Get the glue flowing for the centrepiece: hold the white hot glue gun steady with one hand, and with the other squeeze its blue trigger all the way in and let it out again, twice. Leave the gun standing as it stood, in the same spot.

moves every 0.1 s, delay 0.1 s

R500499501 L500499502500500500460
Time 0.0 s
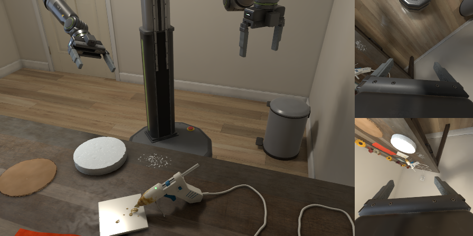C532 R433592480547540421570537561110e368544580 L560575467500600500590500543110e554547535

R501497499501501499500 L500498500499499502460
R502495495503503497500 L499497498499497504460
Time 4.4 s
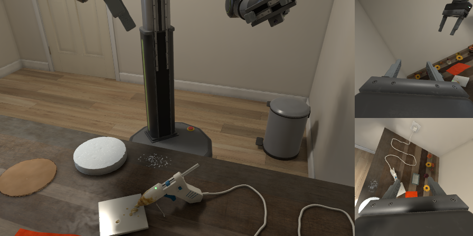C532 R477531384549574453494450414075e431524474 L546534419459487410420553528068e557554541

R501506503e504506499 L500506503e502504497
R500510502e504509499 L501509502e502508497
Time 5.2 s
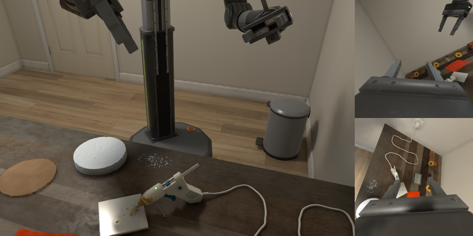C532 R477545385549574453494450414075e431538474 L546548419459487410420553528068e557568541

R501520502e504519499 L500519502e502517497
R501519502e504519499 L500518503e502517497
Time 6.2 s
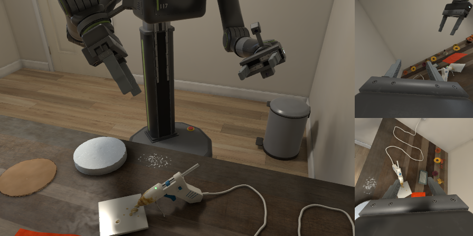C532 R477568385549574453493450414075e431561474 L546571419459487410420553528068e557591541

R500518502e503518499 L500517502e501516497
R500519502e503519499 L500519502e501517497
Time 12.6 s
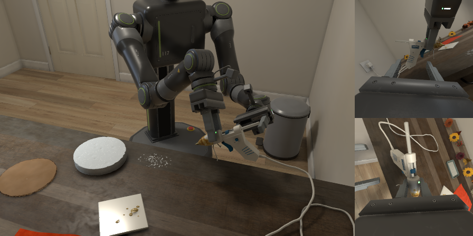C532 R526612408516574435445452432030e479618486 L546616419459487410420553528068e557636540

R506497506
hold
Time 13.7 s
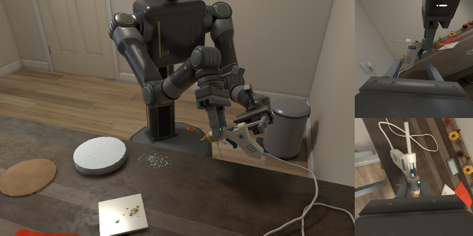C532 R527612409515574435443452433030e481618487 L546616419459487410420553528068e557636540

L496498495501499500500
L494497490
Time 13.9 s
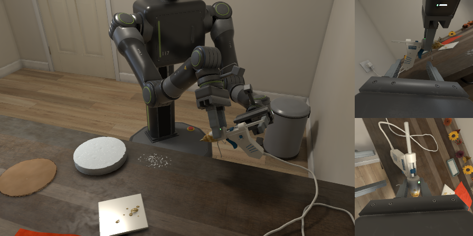C532 R527612409515574435443452433030e481618487 L546616418459487410420553528068e557635540

L492496486500499499500
L491496483501499499500
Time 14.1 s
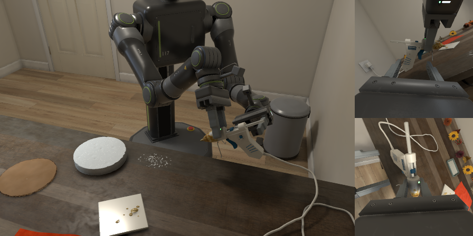C532 R527612409515574435443452433030e481618487 L545616416460488409420553528068e557633538

L491496482
L492495484
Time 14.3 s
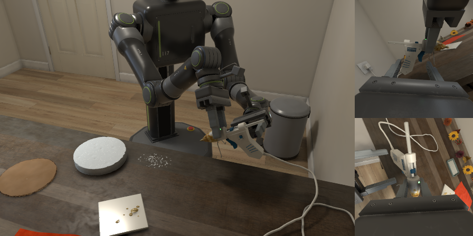C532 R527612409515574435443452433030e481618487 L543616412461489409420553528068e556629535

L494496487
L496497492
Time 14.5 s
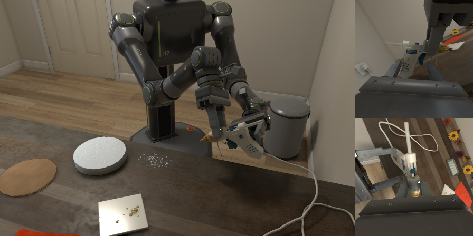C532 R527612409515574435443452433030e481618487 L541615406461489409420553528068e556620530

L498497497
hold
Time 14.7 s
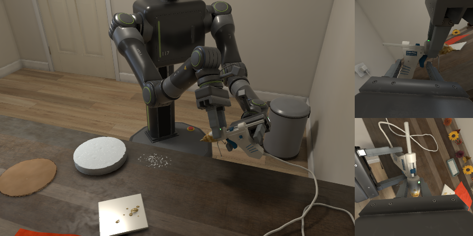C532 R527612409515574435443452433030e481618487 L540615405461489409420553528068e556618528

L500498503
hold
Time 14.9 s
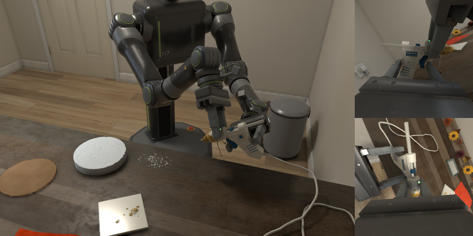C532 R527612409515574435443452433030e481618487 L540615404461489409420553528068e556617528

L500498504500500500491
L500498504
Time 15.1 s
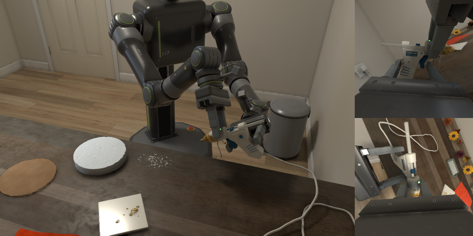C532 R527612409515574435443452433030e481618487 L540615404461489409420553528068e556617528

hold
hold
hold
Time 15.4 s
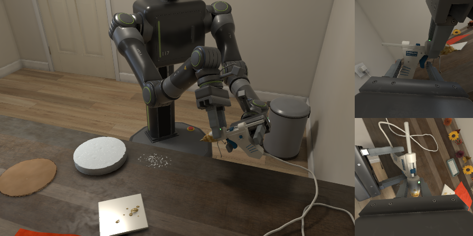C532 R527612409515574435444452433030e481618487 L540615404461489409420553528061e556617528

hold
L501497503500500500490
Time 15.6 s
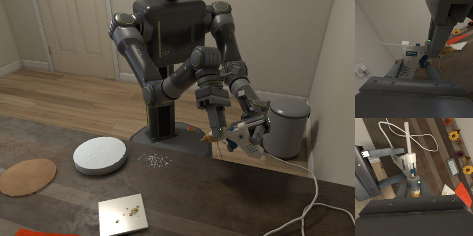C532 R527612409515574435444452433030e481618487 L540615404461489409420553528061e556617528

L502496503500500500490
L501497503500500501490
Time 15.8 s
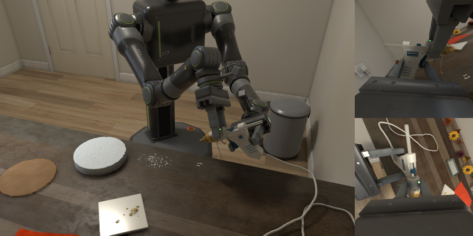C532 R527612409515574435444452433030e481618487 L540614404460490409421554528055e556616527

L502497503500500501490
L501497503500500501490
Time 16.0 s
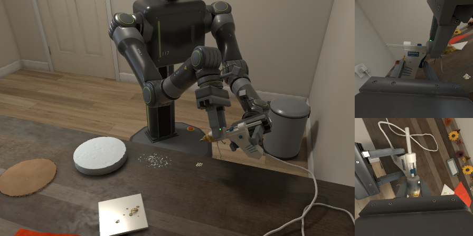C532 R527612409514575435444452433030e481618487 L540614404460490409421554528050e556616527

R500499502500500498500
R500499502 L500497504
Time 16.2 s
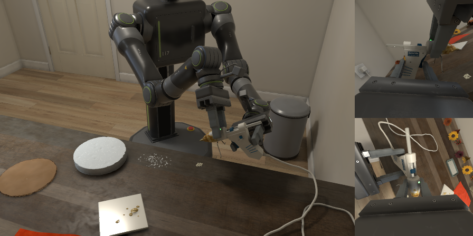C532 R527612409514574435444451433030e481618487 L540614403460490409421554529049e557615527

hold
L500497504500499502490
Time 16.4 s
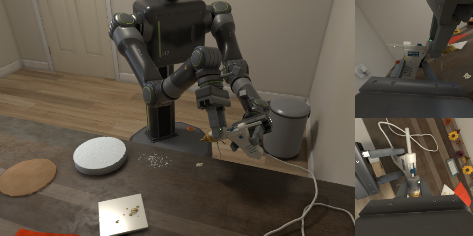C532 R527612409514574435444452433030e481618487 L540614403460490409421554529049e557615527

hold
hold
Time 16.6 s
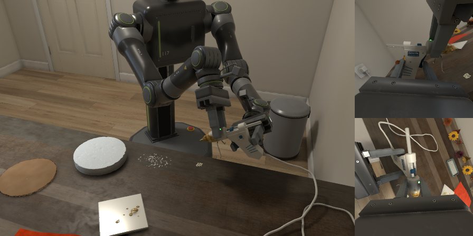C532 R527612409514575435444452432030e481618487 L540614404460490409421555529049e557615527

hold
L500497504499499502516
hold
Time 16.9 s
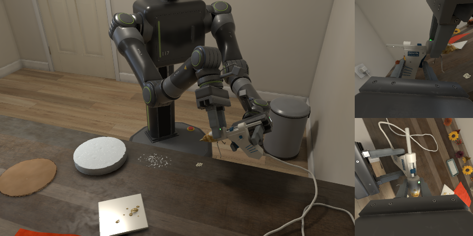C532 R527612409514575435444452432030e481618487 L540614404460490409421555529049e557615527

hold
hold
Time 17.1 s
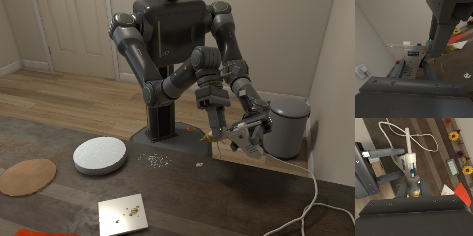C532 R527612409515574435444452433030e481618487 L540614404460490409422555529057e556616527

hold
hold
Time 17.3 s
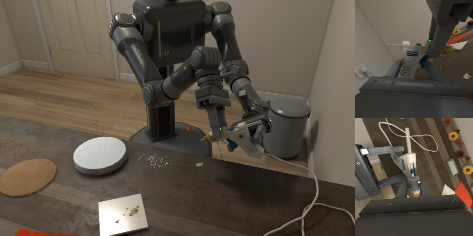C532 R527612409516574435443453433030e481618487 L540614404460489409421554528065e556616527

L500498504
L498499504
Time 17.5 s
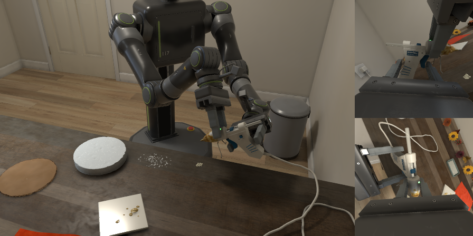C532 R527612409516574435443453433030e481618487 L540614404460489409421554528065e556616527

L497499504500500501503
hold
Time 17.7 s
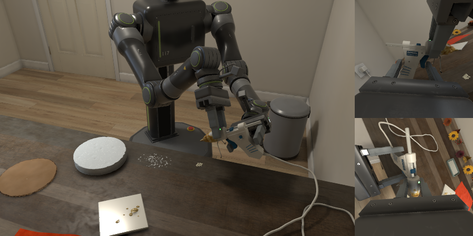C532 R527612409515574435443453433030e481618487 L540615404461489409420553528065e556616527

hold
L500498504500500500493
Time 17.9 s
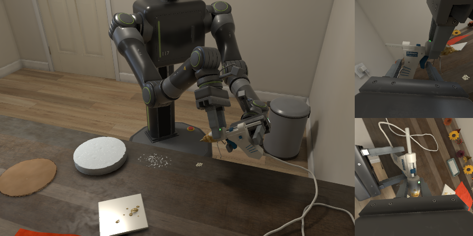C532 R527612409515575435443453433030e481618487 L540615404461489409420553528068e556616527

hold
hold
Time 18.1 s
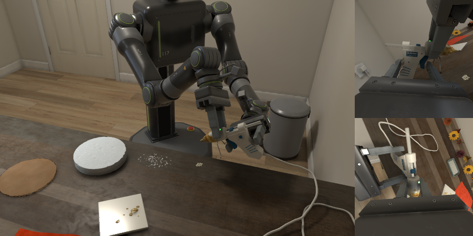C532 R527612409515575435443453433030e481618487 L539615404461489409420553528068e556616527

hold
L501498504500499500485
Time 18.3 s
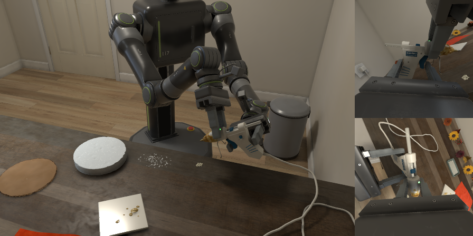C532 R527612409515574435443453432030e481618487 L539615404460489409420553528061e556616527

L502497504
L501497504500500500490
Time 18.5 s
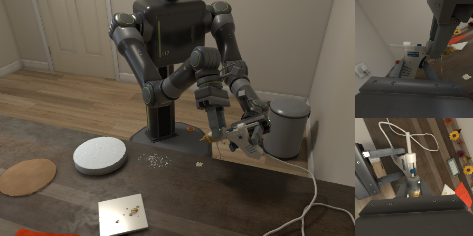C532 R527613409515575435444452432030e481618487 L540614404461489409420554528052e556616528

L501497503
L501497503
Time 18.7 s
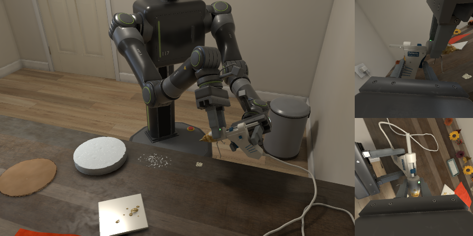C532 R527612409515575435444452432030e481618487 L540614404460490409421554528049e556616527

L501497503
hold
